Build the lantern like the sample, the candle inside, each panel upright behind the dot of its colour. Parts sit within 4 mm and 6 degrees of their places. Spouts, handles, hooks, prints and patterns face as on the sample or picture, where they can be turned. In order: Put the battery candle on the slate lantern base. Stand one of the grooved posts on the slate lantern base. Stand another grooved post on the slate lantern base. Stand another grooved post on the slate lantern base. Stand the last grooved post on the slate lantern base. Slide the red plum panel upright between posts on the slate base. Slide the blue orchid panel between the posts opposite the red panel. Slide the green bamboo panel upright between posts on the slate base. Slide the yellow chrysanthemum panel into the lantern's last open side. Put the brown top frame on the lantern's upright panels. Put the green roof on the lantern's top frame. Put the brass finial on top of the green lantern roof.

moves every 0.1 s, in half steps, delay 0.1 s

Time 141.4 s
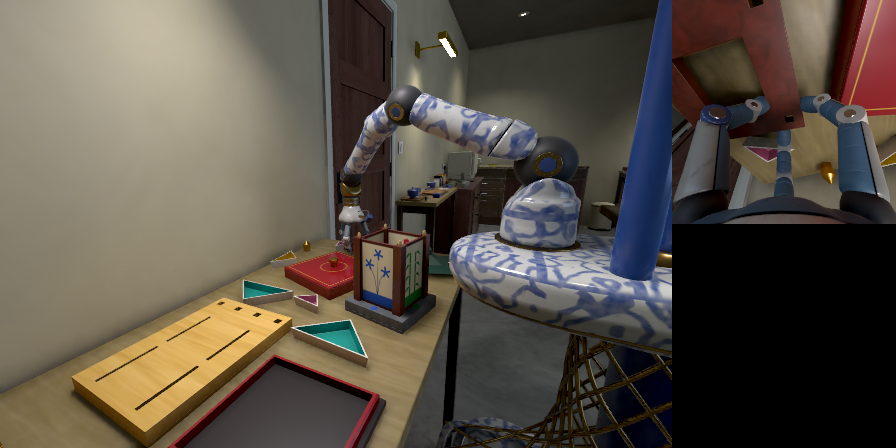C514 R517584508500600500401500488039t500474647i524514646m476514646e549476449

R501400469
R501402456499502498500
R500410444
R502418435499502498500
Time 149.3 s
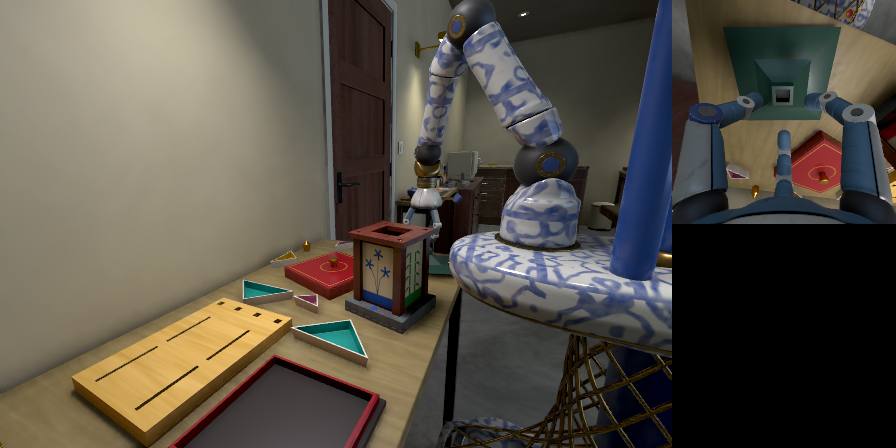C514 R573570475501600499432499427055t500465646i530518646m469518646e579440432

R500508500
hold
hold
hold
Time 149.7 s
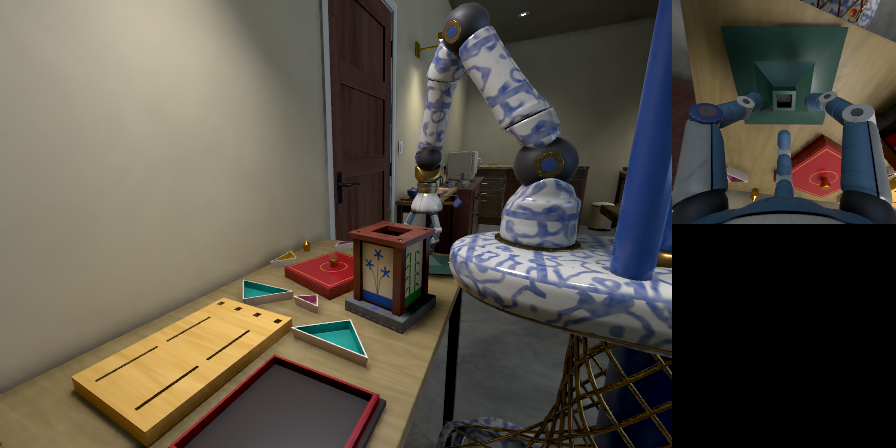C514 R574573476500600500433500426055t500465646i530518646m469518646e578441433

R497516500
R497530500t500505499i495497499m506496499
R500534500t500502500i499499500m501499500
R500530500t500503499i497498499m504498499
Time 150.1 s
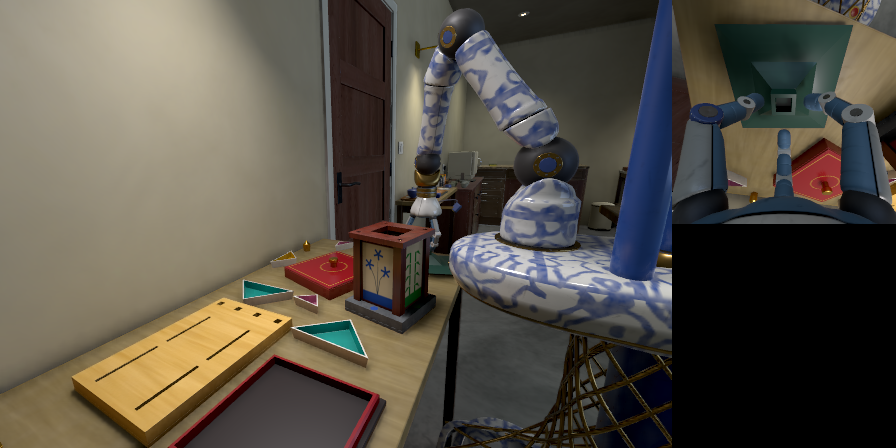C514 R573577475501600500433500426049t500467646i528517646m472516646e576443436

R500520500t500508498i489494497m510494497
R501510502t500501500i498499500m502499500
R500504500t500505500i494496499m506496499
Rt500495501i507503502m494503502
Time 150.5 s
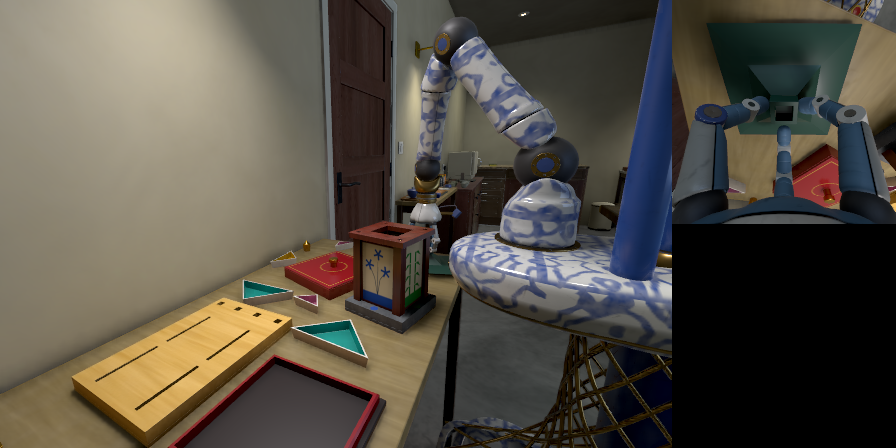C514 R573580476501600500433500426039t500471645i523514645m477513645e575445440

R500500500t500496501i506503502
hold
Rt500502501i498499501m502499501
Rt500508500i492495500m508496500
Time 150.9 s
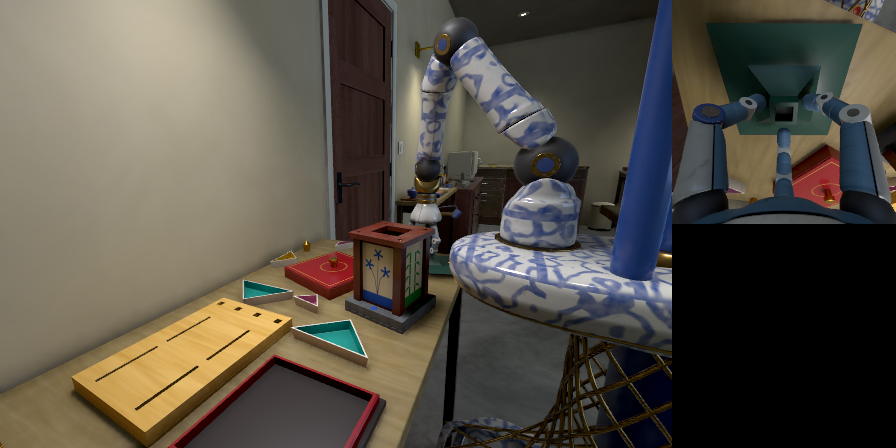C514 R573581476500600500433500426047t500468646i528516647m473515646e575445440

Rt500512500i489494500m510494500
Rt500512500i489494500m511494500
Rt500502499i496498498m503498499
Rt500508495i488491492m509495494
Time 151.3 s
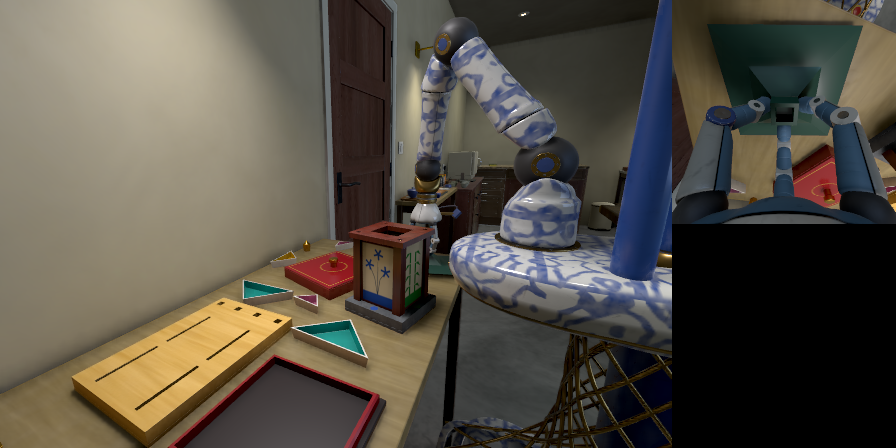C514 R573580476500600500433500426030t500476648i521514648m483510647e575445440

Rt500515491i480485486m515491489
Rt500517491i479484486m517491489
R500496500t500514494i483486490m512495494e495500494
R500490500t500511496i487488493m508497497
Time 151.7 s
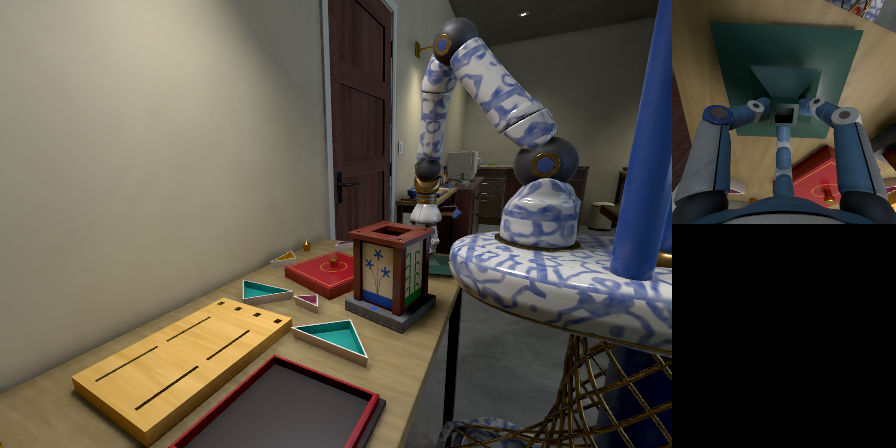C514 R573581476500600500433500426026t500477646i519513646m485508644e575445440

R500482500
R500468500t500511495i487487492m508497496
R499452498
R493426495500504500500t500514494i485486491m511496495
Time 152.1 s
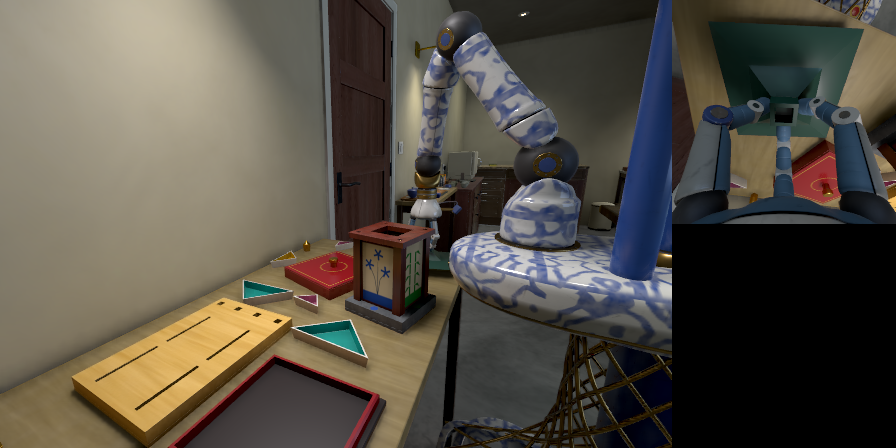C514 R573576475500600500433500426027t500476646i520513646m485508644e576443437

R488402491500510500500t500515493i483484489m512495494
R479392486500514500500t500517492i481483487m514494492
R468394479499516498500m514494493
R458402469499518498500m513494493
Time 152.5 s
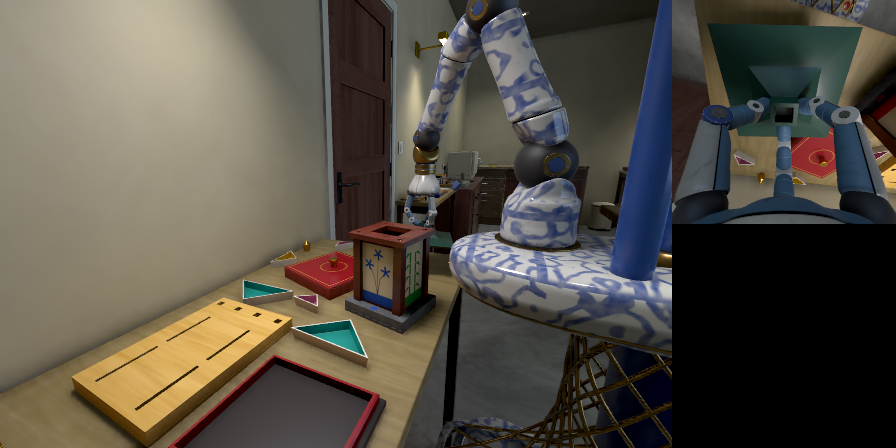C514 R569554472500600500426500432026t500476646i520512646m486508644e590433420

R450410463500520500500
R440420453500520500500
R434428445499520498500
R431440435497520500500i481482487
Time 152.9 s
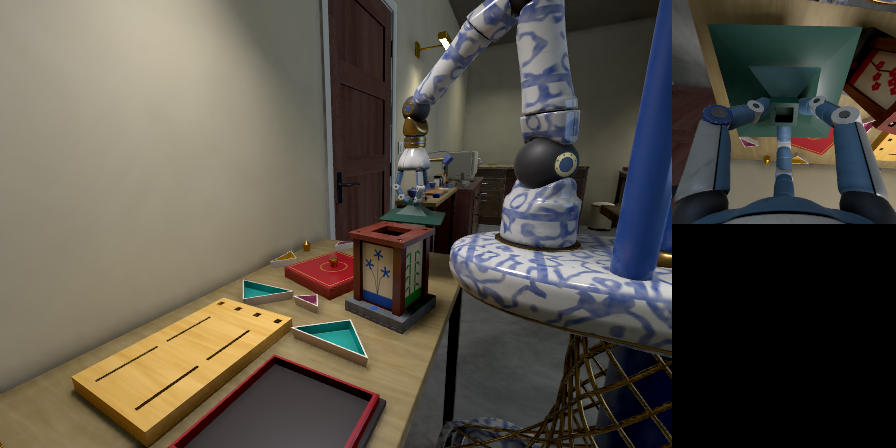C514 R557537463501600500417500444026t500476646i520512646m486508644e605430416

R432450426498520501500
R437460417498520501500
R442468411498520501500t500517492i481482487m512495494
R450472404498520501500
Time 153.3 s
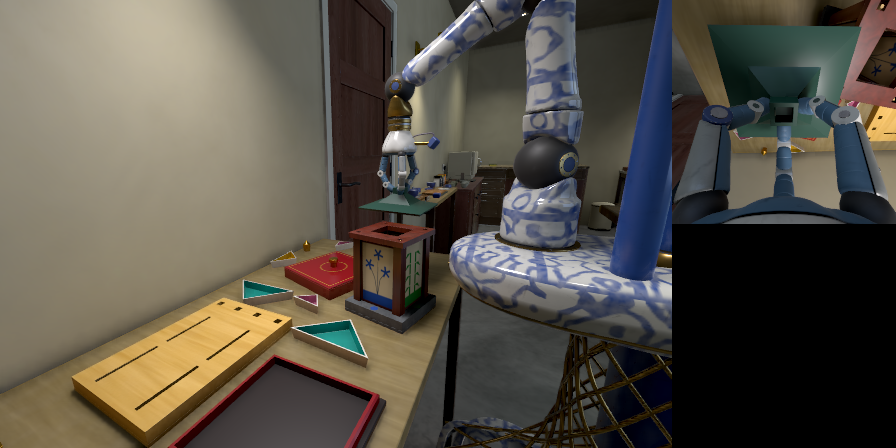C514 R546529449501600500411501455026t500476646i520512646m486508644e609429415

R458474398498520501500
R467480394498516501500
R474488393498514501500i481481487m511495495
R482504402498510501500
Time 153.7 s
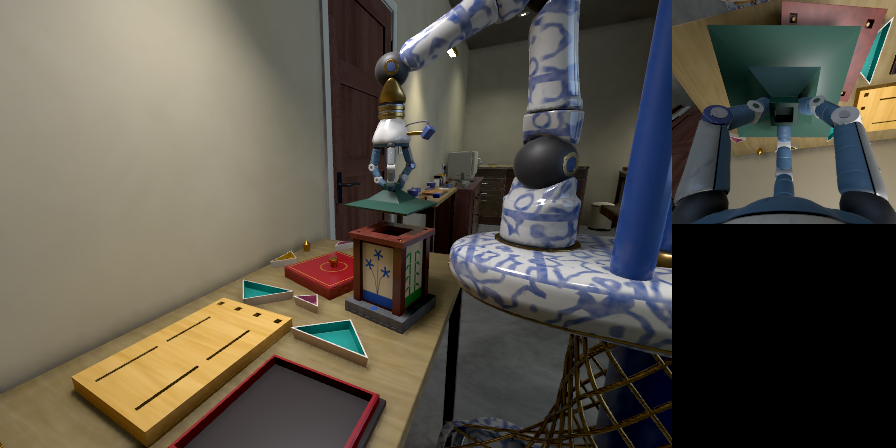C514 R537524428501600500406501466026t500476646i520512646m486508644e610429414

R487520419497506500500
R492528451
R495526478
R499516496
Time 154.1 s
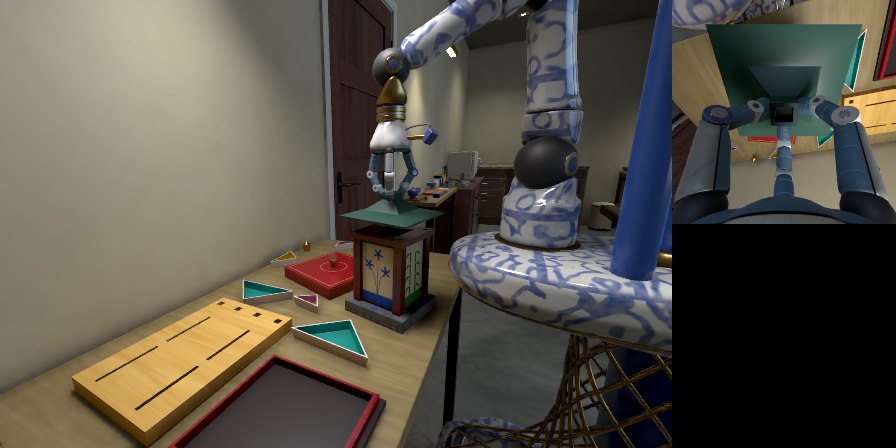C514 R535528414501600500405501470027t500476646i520512646m486508644e607429411

hold
R500502500
Rt500518491i481480486m510496495
hold
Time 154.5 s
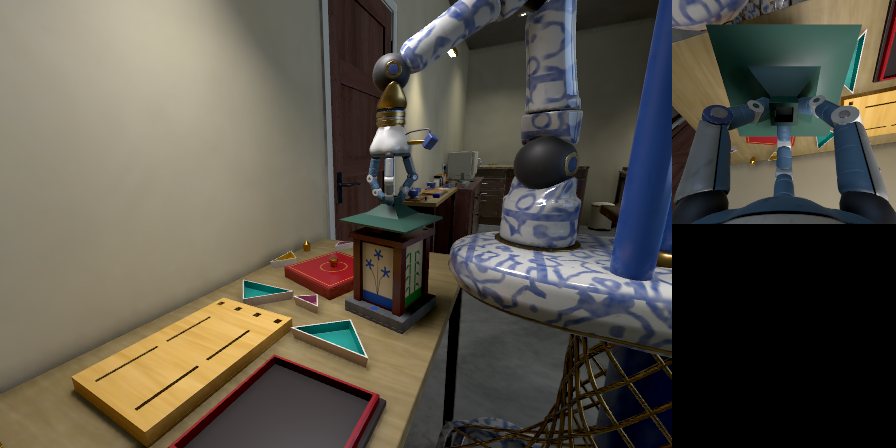C514 R535530413501600499405501470027t500476646i520512646m486508644e606429411

hold
R503506500499500498500
R503514500t500517492m509495496
R500518500499502498500
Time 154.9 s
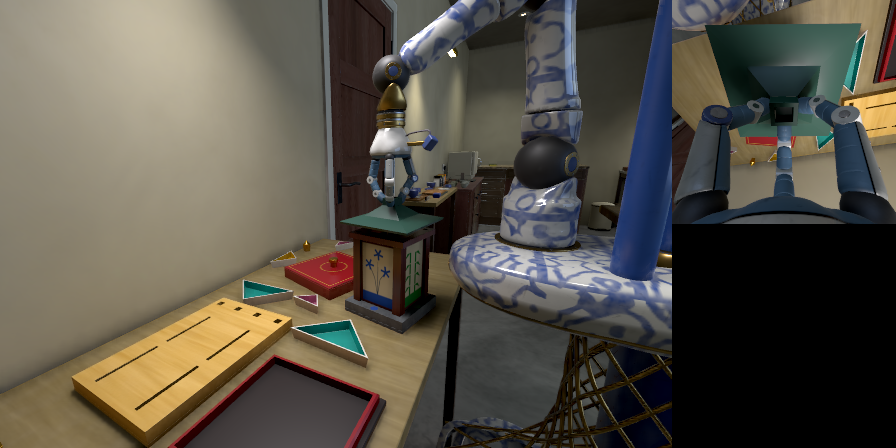C514 R535531413501600499405501470027t500476645i521512646m486509644e606429411

R500518500
R500516500
R500512500
hold
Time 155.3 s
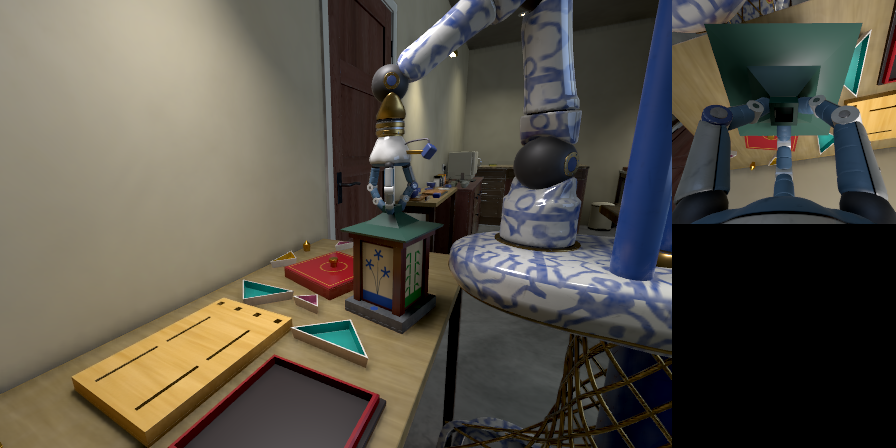C514 R535535413502600499404501471027t500476645i520511646m486508644e603430409

Rm508496496
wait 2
R500500500t500509496i489490494m504498498
Rt500501500i499500500m501500500
Rt500499500i501500500m499501500
Rt500499500i501500500m499501500
Rt500498500i501500500m498501500
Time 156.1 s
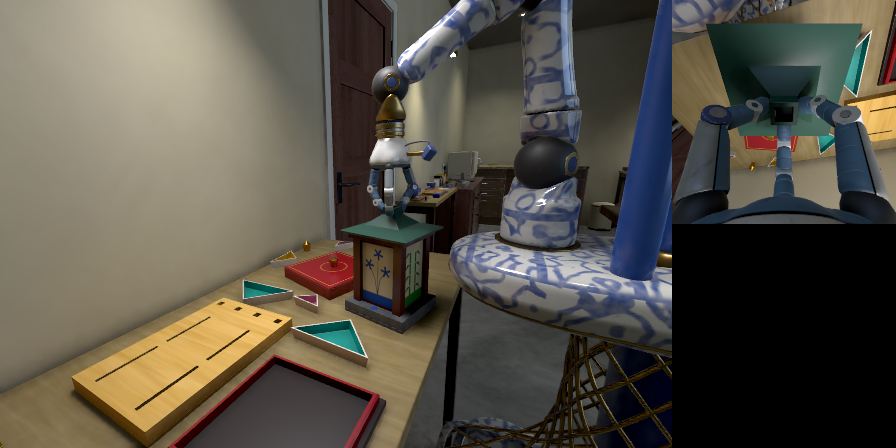C514 R535535413502600499404501471030t500474646i522513647m485509645e603430409

Rt500498500i502501500m497501500
Rt500493500i506503500m490506501
Rm490506501
Rt500496500m492505501
Rt500500501m495503501
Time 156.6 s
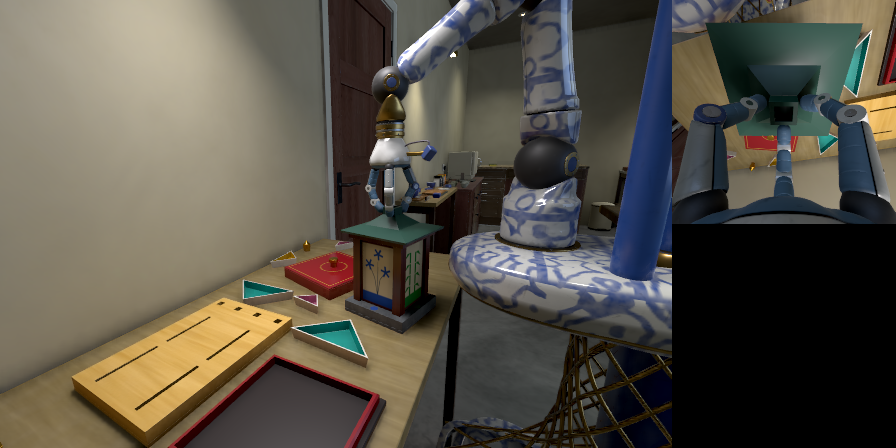C514 R535535413502600499404501471046t500467646i527516647m476514646e603430409

hold
Rt500501500
hold
hold
R500484500t500501500i499499500m501499500
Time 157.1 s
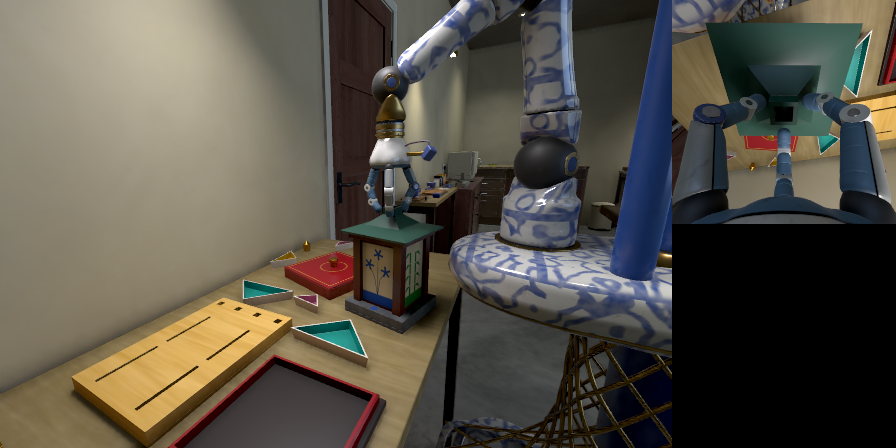C514 R535535413502600499404501471049t500468646i528516647m472516646e603430409

R500466503t500506499i492496498m507496498
R492454519t500502500i498499500m501499500
R478454540500502500500t500504499i494497499m505497499
R465476566501506502500t500499501i501501501m499501501
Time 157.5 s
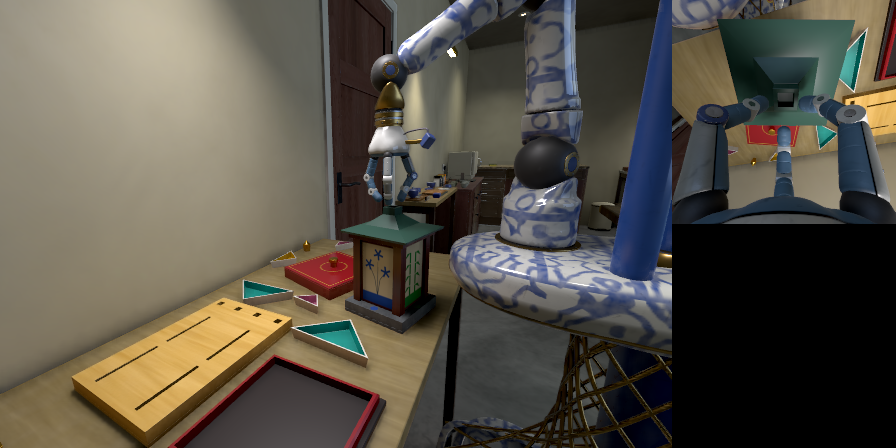C514 R534528416501600498404501471041t500471646i524514646m475514646e605429410

R456504583502510503500
R452522591505516506500m498501501e435512482
R452530594506518508500
R452534591507520509500
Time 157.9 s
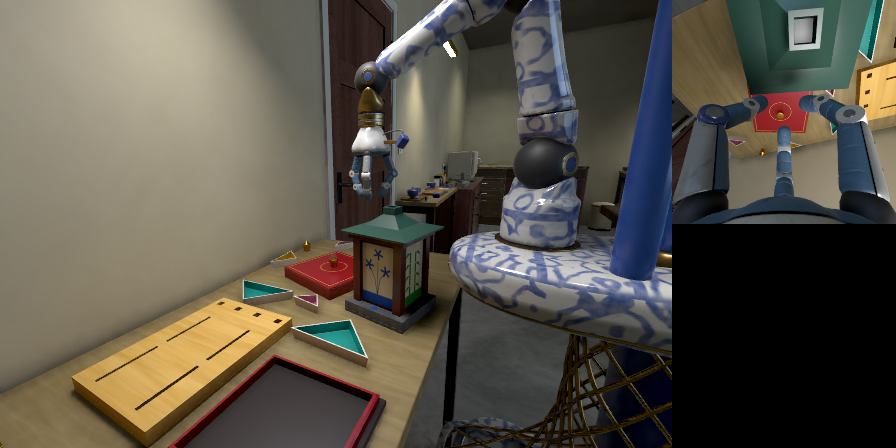C514 R523530435498600500402498481042t500471647i525515647m475514646e592432408

R453536593505522509500
R453536593505522509500
R452536591506522511500
R452536591504524512500
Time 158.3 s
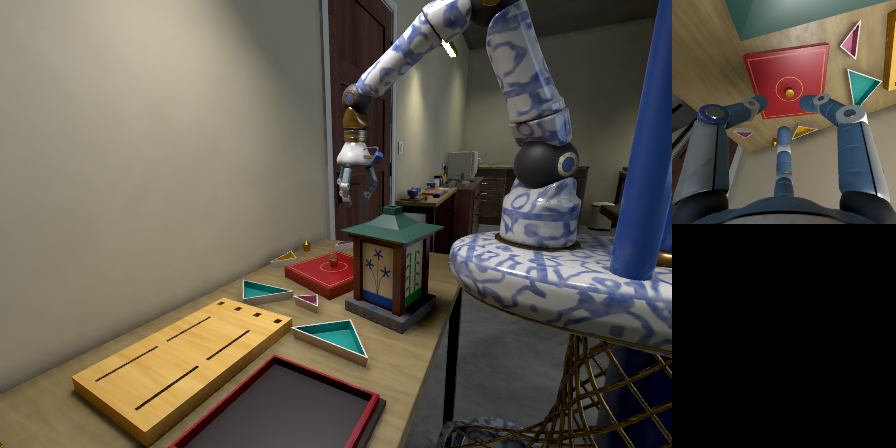C514 R515536452494600504400494495042t500471647i525515647m475514647e580436409

R452536591504524512500
R452534591504522512500
R452534591504522512500
R452536591504522512500e444550539
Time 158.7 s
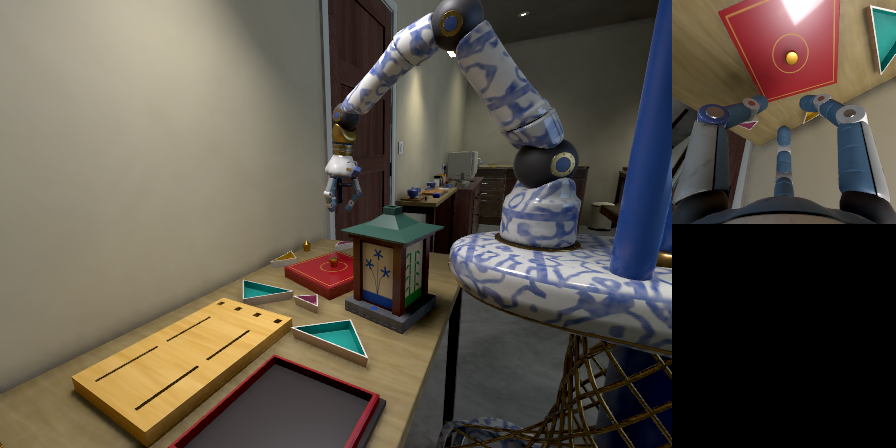C514 R503544474487599508402486513042t500471647i525515647m475514647e563447417

R452536591503522513500e448554544
R452536591503522513500
R452536591503522513500
R452538591503522513500
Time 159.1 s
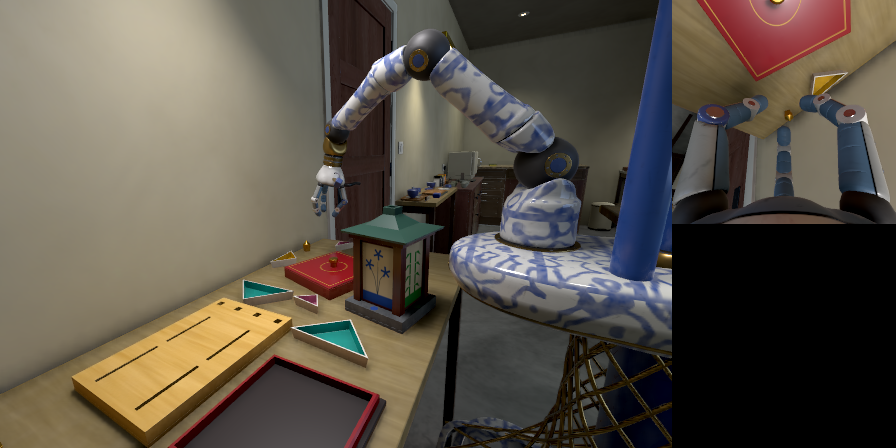C514 R493552493481597512406478527042t500471647i525515647m475514647e552459428

R454540590503522513500
R454544587501522514500
R454550584501520514500
R455558581501516512500
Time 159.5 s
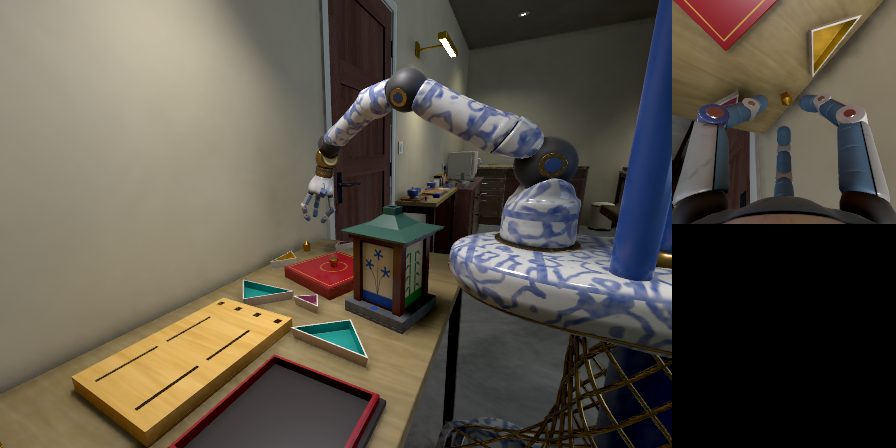C514 R484559509476596516413472540042t500471647i525515647m475514647e547470438

R460566575502512509500
R467572559502508509500
R477574541501506507500
R487556523
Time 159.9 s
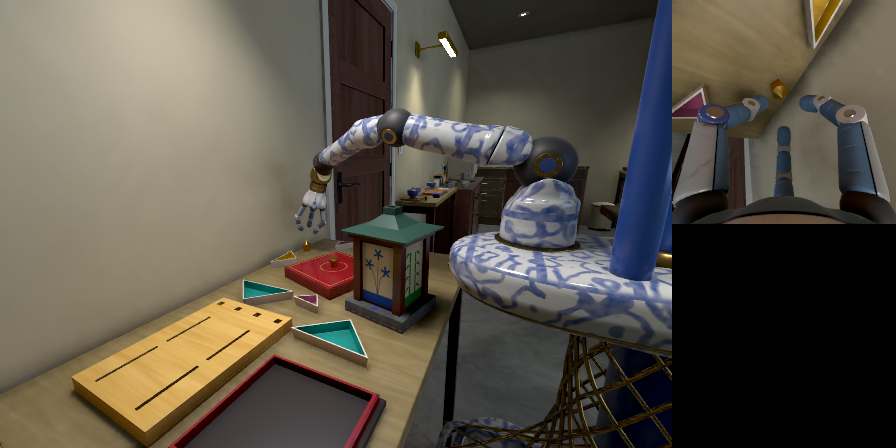C514 R477573523473595518417468546042t500471647i525515647m475514647e545490451

R493534511
R497516502
R499508498
R499504498
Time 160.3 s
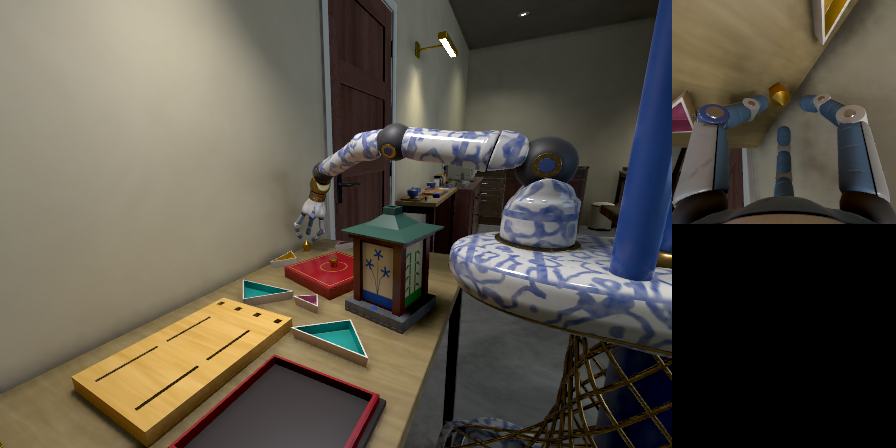C514 R476580526472594518418467547042t500471647i525515647m475514647e545499455

hold
hold
hold
R500508500
R498518501
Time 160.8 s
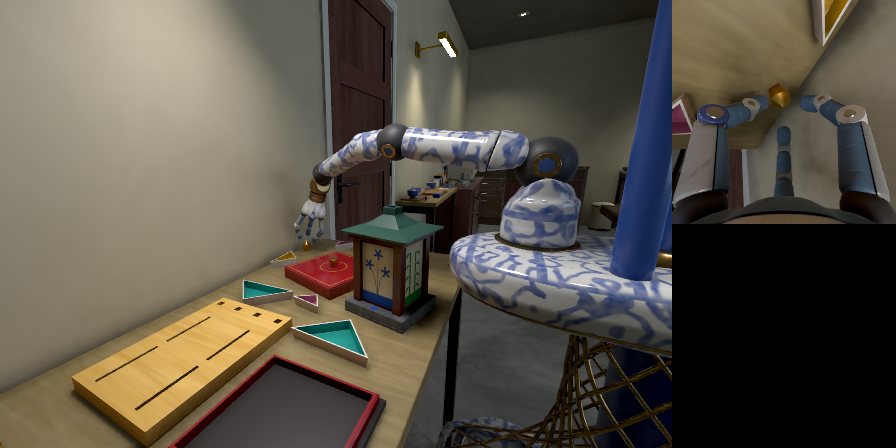C514 R475581526472594518418466547042t500471647i525515647m475514647e545499455

R497530502
R495536504
R495532504
R497520502
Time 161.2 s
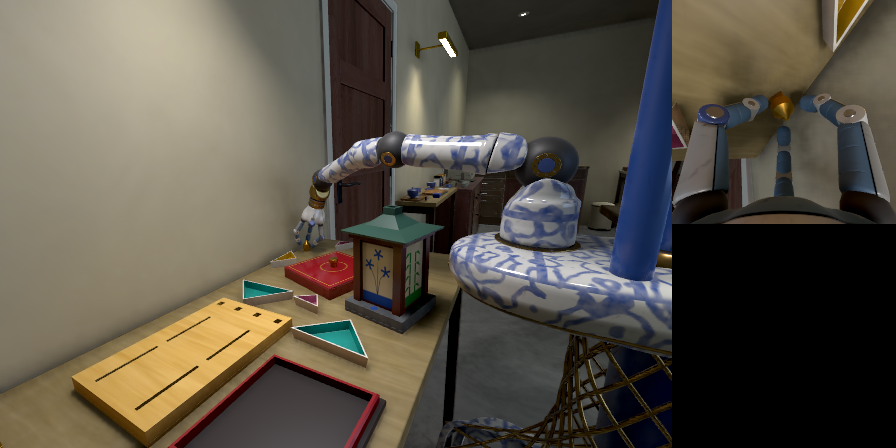C514 R475587526472594518418467547042t500471647i525515647m475514647e545504457

R498510501
R498506501
hold
hold
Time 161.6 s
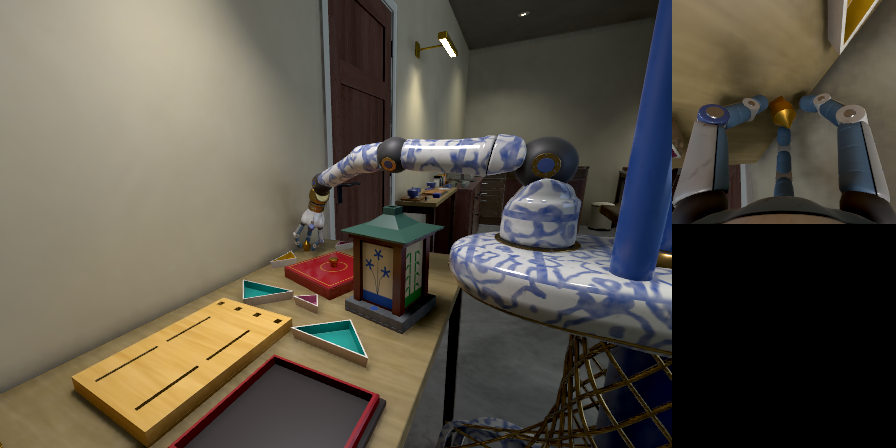C514 R474589526472594518418466547042t500471647i525515647m475514647e545507458

hold
Rt500506500i496497500m504498500
hold
Rt500506500i495497500m504498500
Rt500506500i495497500m504497500
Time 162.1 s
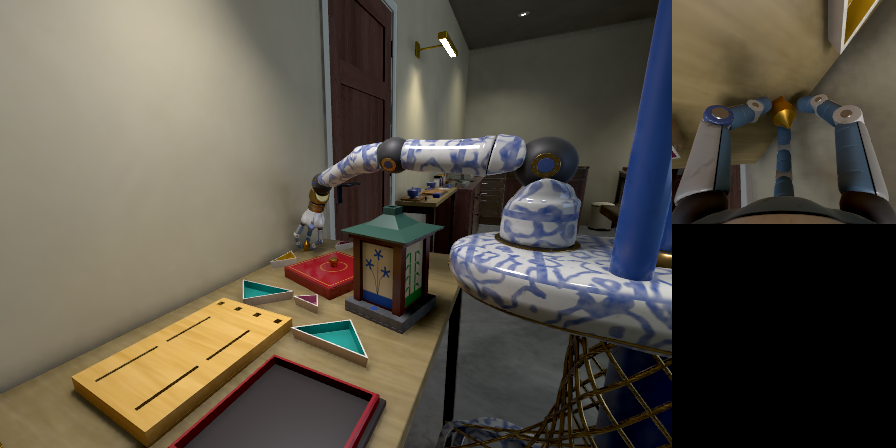C514 R474589526472594518418466547034t500476647i522512647m478513647e545507458

Rt500506500i495497500m504498500
Rt500501500i495497500m504497500
Rt500502499i498499499m502499499
Rt500507497i493496496m508495496
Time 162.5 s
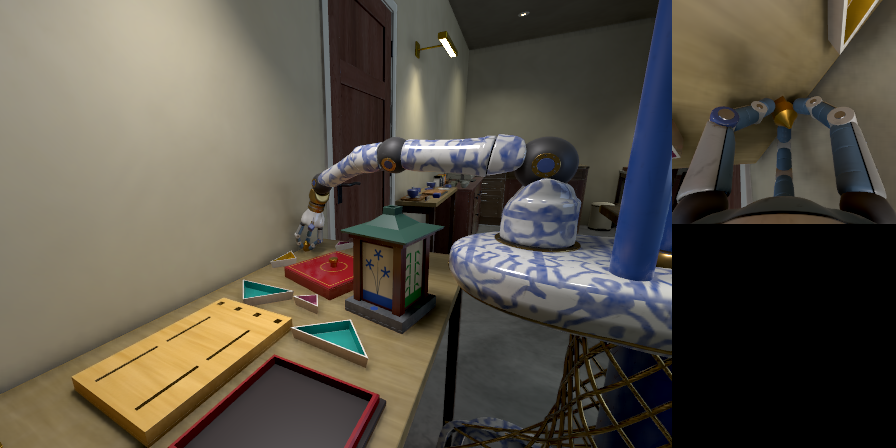C514 R474589526472594519418466547028t500479647i518510647m480512647e545507458

Rt500513495i487493493m514492493
Rt500515493i483491491m517490491
hold
Rt500511495i487492493m514491493
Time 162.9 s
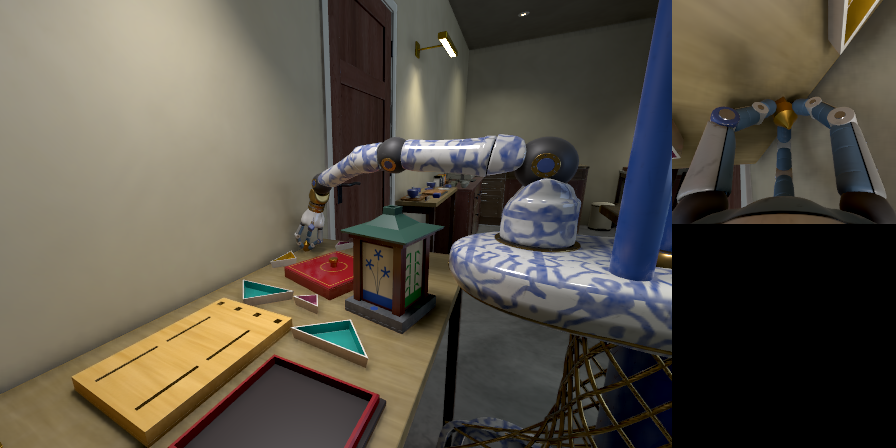C514 R474589526472594518418466547024t500481647i517510646m481511646e545507458

Rt500509496i489493494m512493494
hold
Ri489494495
R502490499
R502474499
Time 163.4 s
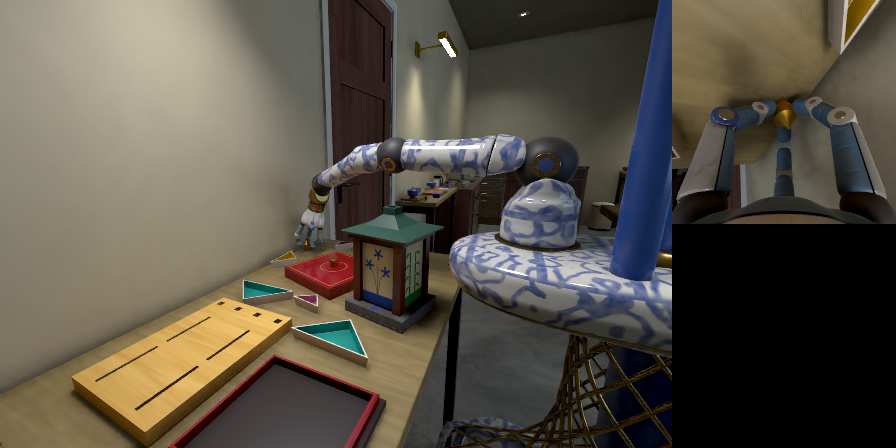C514 R474589526472594518418466547025t500481647i517510646m481511646e545507458

R504452492502498499500
R511434481502494499500e492430471
R522424463500488497500t500511496i487493494m513492494e491410456
R531422445499480493500t500512495i485492493m515491493e503396449
